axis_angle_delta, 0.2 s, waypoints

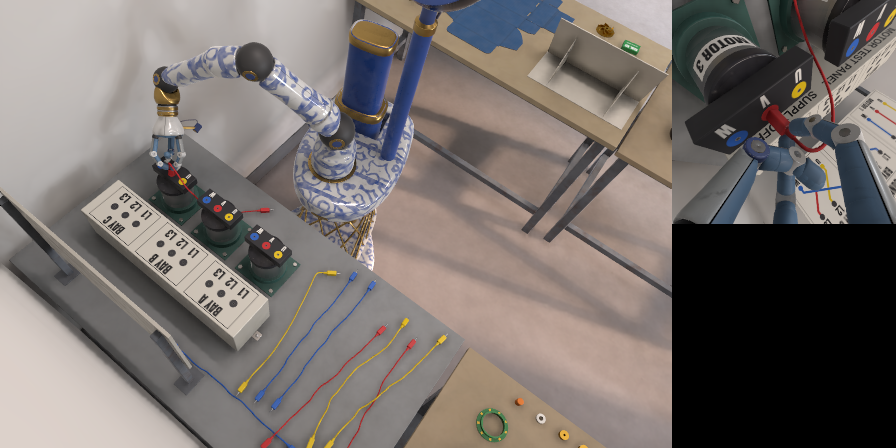R 354 -408 180, 66 32 -68, 61 30 73, 19, tips 0 28 101, 11 8 143, -8 8 141. Base. Camera 1003 319 1488, -47 -13 -87, -42 91 8

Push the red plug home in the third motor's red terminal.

position: 0.3 0.2 0.7; rotation: 0.39 0.87 -0.32 0.2; gripper: 0.0; thumb: 0.0 0.0 -0.1; index: -1.5 -0.9 -0.9; middle: 1.2 -1.0 -0.9
base: 0.0 0.0 0.0
